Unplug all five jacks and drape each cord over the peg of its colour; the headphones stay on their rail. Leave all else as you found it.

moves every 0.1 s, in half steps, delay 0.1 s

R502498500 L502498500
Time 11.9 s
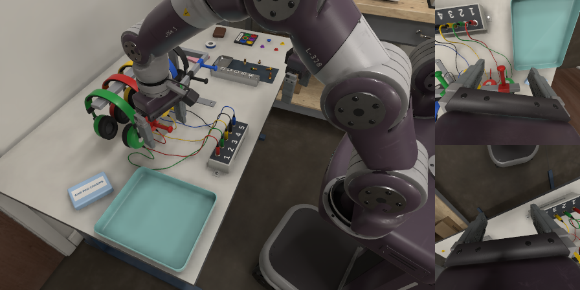C550 R557626408500600500436500423094e600515391 L468619360500600500437500422094e522526333

R502494500 L502494500
R502484500e500486500 L502484500e500486500
R502472500e498472500 L502470500e498472500
R502458500e498460500 L502458500e500460500
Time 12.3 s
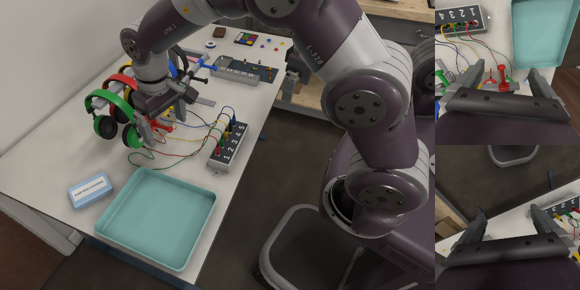C550 R557623408500600500436500423094e600514391 L468616360501600500437500422094e522525332

R502448500e504456499 L502448500e502456500
R502446500e506454499 L502444500e504454499
R502450500e502456500 L502448500e502456500
R502456500e498458500 L502456500e500458500
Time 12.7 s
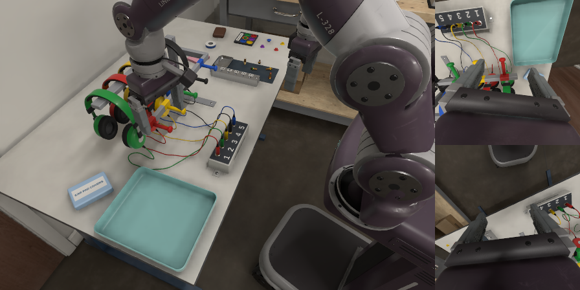C550 R557613408500600501436500423094e601505391 L468606360500600500437500422094e522516332

R502458500e498458500 L502458500e498458500
R502458500e498458500 L502458500e498458500
R502458500e498458500 L504456499e500458500
R502458500e498458500 L504458499e500460500
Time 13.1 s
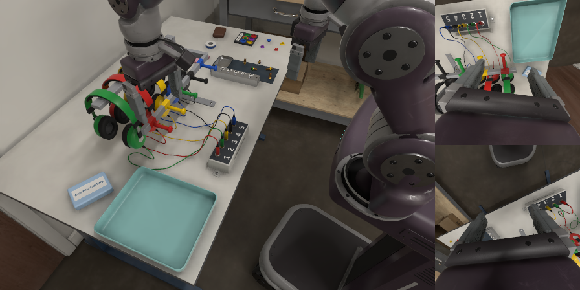C550 R557604408500600500436500423094e601496391 L468597360501600500437500422094e522507332

R502458500e498458500 L502458500e500460500
R502460500e498460500 L500458500e498460500
R504460499e498460500 L502456500e498458500
R504460499e496460501 L504460499e499460502
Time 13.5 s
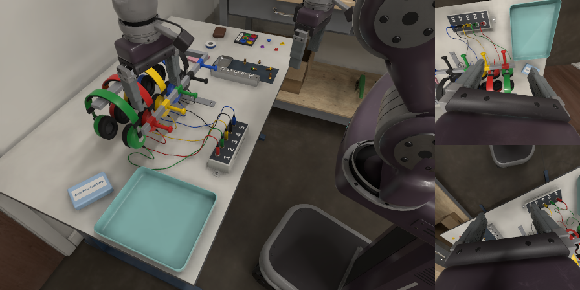C550 R557596408500600500436500423094e601487391 L468589360501600500437500422094e522499332

R502468500e491462504 L502468500e497462503
R502482500e493476504 L502482500e497478503
hold
hold
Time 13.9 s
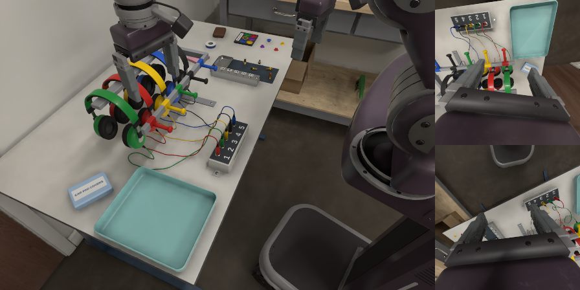C550 R557591408500600500436500423094e600480392 L468584360501600500437500422094e521491333

hold
hold
hold
B499504506
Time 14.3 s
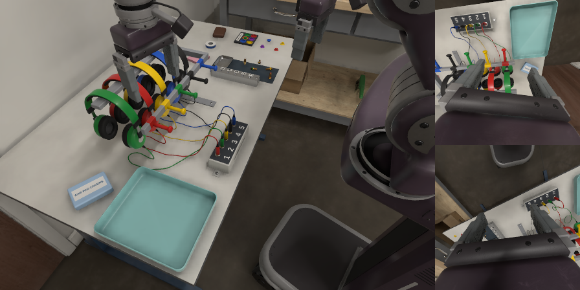C550 R557591408500600500436500423094e600480392 L468584360501600500437500422094e522491332

B498513520
B495524537
B493533552
B491539560
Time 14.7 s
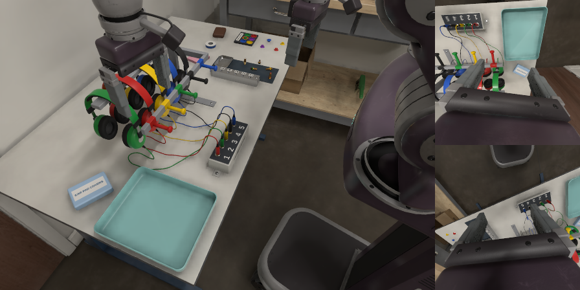C550 R549591399500600500442500418094e595480386 L464583345500600499443499418094e520491323

B491539561
B492535554
B494526541
B497514522
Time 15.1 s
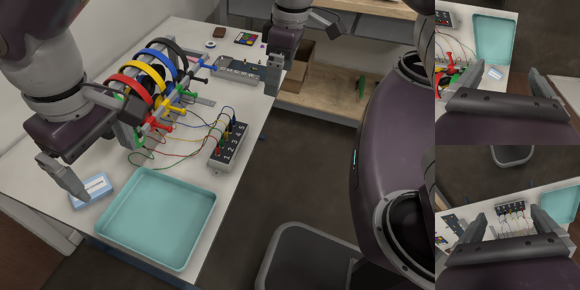C550 R532590372500600501456501410094e580480369 L458584304501600500458501409094e516491294

L504496510
hold
hold
hold
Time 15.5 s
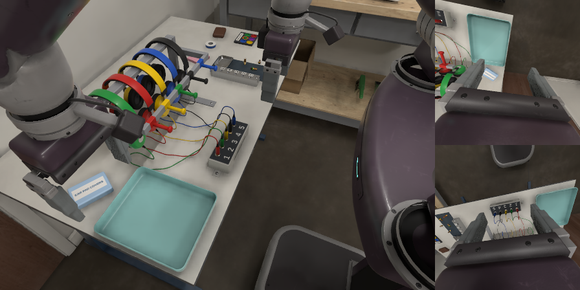C550 R531591370500600500459500409094e577480365 L458583301501600500460500409094e516491287

hold
hold
hold
hold
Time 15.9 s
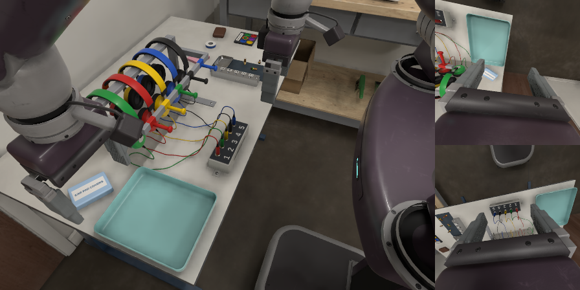C550 R531590369500600501459500409094e577480365 L458583300501600500460500408094e516491287

R484520499500500506490
R462542495500502514480
R444564490501502522500
R434578488501502528491
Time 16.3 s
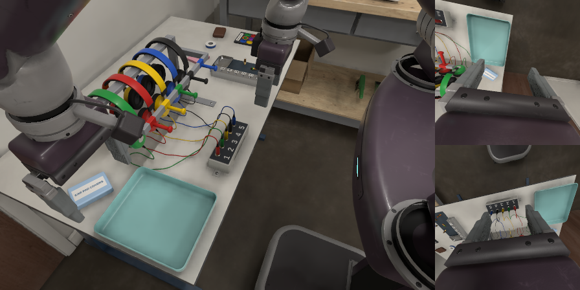C550 R526596369494600500458498409074e573482365 L458583300501600500460500408094e516492287

R432586486501502534500
R434588486499502536490
R446584484499502536500e452576493 Le498498500
R457580483497502536490e462580491 Le498498500
